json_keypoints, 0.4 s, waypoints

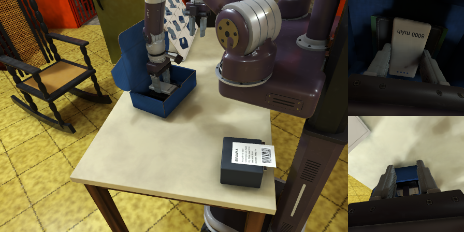R 416 -228 177, 0 18 -98, -100 0 0, 40. L 452 22 52, 0 -1 -100, 1 100 -1, 55. Base. Camera -104 690 634, 46 -60 -66, -84 -53 -11
{"right": {"points": [416.5, -249.2, 295.2, 446.4, -227.8, 177.0, 386.0, -227.8, 177.2]}, "left": {"points": [451.4, 22.4, 171.6, 452.2, 59.3, 51.4, 451.4, -15.8, 51.8]}, "base": [0.0, 0.0, 0.000]}

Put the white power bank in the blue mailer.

{"right": {"points": [444.9, -237.7, 299.9, 475.0, -214.6, 182.1, 414.5, -214.6, 182.2]}, "left": {"points": [450.3, 22.2, 177.8, 452.5, 68.6, 57.6, 450.8, -25.0, 57.9]}, "base": [0.0, 0.0, -0.001]}
